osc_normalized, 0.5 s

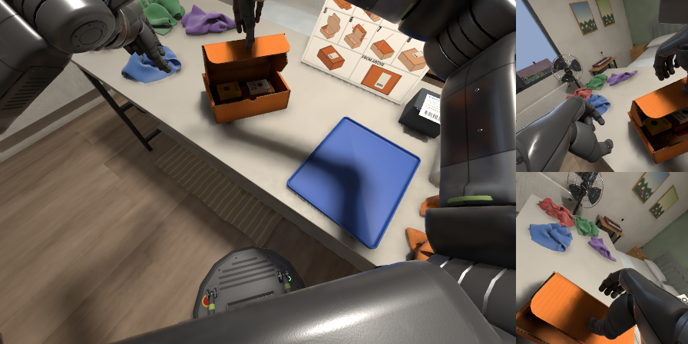R 659 -111 997, 11 1 -99, 99 10 11, 51, tips 15 14 124, 21 80 125, 4 80 125, -13 81 122, -28 83 109. L 580 83 1004, 28 -22 -93, -95 -17 -25, 17, tips 15 -25 124, 15 -70 125, 7 -43 74, -10 -41 66, -22 -39 60. Base. Camera 145 -17 1246, 46 -14 -88, -22 -97 4

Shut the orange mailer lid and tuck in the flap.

[-0.002, -0.013, 0.007, 0.000, 0.000, 0.000, -0.08, 0.000, 0.000, 0.000, 0.000, 0.000, 0.000, 0.000, 0.000, 0.000, 0.000, 0.000, 0.000, 0.000, 0.000, 0.000, 0.000, 0.000, 0.000, 0.000, 0.000, 0.000, 0.65, 0.000, 0.000, 0.000, 0.000, 0.000, 0.000, 0.000, 0.000, 0.000, 0.000, 0.000, 0.000, 0.000, 0.000, 0.000, 0.000, 0.000, 0.000]
